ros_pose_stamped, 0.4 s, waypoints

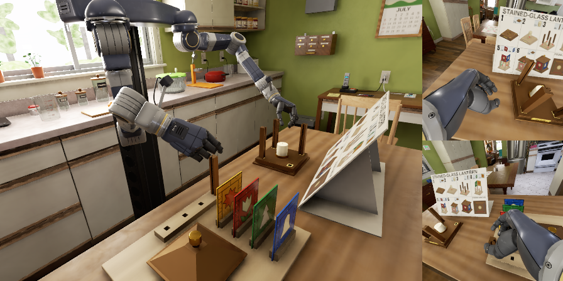R 461 -263 177, 16 69 -71, 97 -22 0, 22, tips 15 21 124, 15 73 126, 6 43 74, -10 41 66, -21 39 60. L 551 244 98, 15 -66 -73, -97 -22 1, 16, tips 15 -31 124, 21 -62 126, 4 -62 125, -12 -63 122, -28 -65 109. Base. Camera 751 -760 439, -47 80 -39, 87 49 -5
right_pose: {position: {x: 0.4613, y: -0.2633, z: 0.1773}, orientation: {x: -0.722, y: -0.576, z: -0.300, w: 0.238}}
right_gripper: {position: 0.0216}
right_thumb: {thumb_x: 0.0149, thumb_y: 0.0212, thumb_z: 0.1240}
right_index: {index_x: 0.0152, index_y: 0.0725, index_z: 0.1256}
right_middle: {middle_x: 0.0058, middle_y: 0.0431, middle_z: 0.0741}
right_ring: {ring_x: -0.0097, ring_y: 0.0406, ring_z: 0.0657}
right_little: {little_x: -0.0211, little_y: 0.0388, little_z: 0.0599}
left_pose: {position: {x: 0.5511, y: 0.2440, z: 0.0980}, orientation: {x: 0.728, y: -0.580, z: 0.284, w: 0.230}}
left_gripper: {position: 0.0158}
left_thumb: {thumb_x: 0.0151, thumb_y: -0.0314, thumb_z: 0.1245}
left_index: {index_x: 0.0209, index_y: -0.0621, index_z: 0.1256}
left_middle: {middle_x: 0.0041, middle_y: -0.0623, middle_z: 0.1252}
left_ring: {ring_x: -0.0124, ring_y: -0.0631, ring_z: 0.1217}
left_little: {little_x: -0.0277, little_y: -0.0652, little_z: 0.1094}
base: {forward: 0.0000, left: 0.0000, turn_left: 0.000}

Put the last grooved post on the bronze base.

right_pose: {position: {x: 0.4613, y: -0.2633, z: 0.1522}, orientation: {x: -0.725, y: -0.573, z: -0.301, w: 0.237}}
right_gripper: {position: 0.0154}
right_thumb: {thumb_x: 0.0149, thumb_y: 0.0252, thumb_z: 0.1250}
right_index: {index_x: 0.0152, index_y: 0.0665, index_z: 0.1256}
right_middle: {middle_x: 0.0062, middle_y: 0.0433, middle_z: 0.0739}
right_ring: {ring_x: -0.0098, ring_y: 0.0406, ring_z: 0.0653}
right_little: {little_x: -0.0208, little_y: 0.0389, little_z: 0.0600}
left_pose: {position: {x: 0.5511, y: 0.2438, z: 0.0981}, orientation: {x: 0.728, y: -0.580, z: 0.284, w: 0.229}}
left_gripper: {position: 0.0156}
left_thumb: {thumb_x: 0.0152, thumb_y: -0.0313, thumb_z: 0.1245}
left_index: {index_x: 0.0210, index_y: -0.0623, index_z: 0.1257}
left_middle: {middle_x: 0.0041, middle_y: -0.0619, middle_z: 0.1254}
left_ring: {ring_x: -0.0124, ring_y: -0.0630, ring_z: 0.1217}
base: {forward: 0.0000, left: 0.0001, turn_left: 0.000}
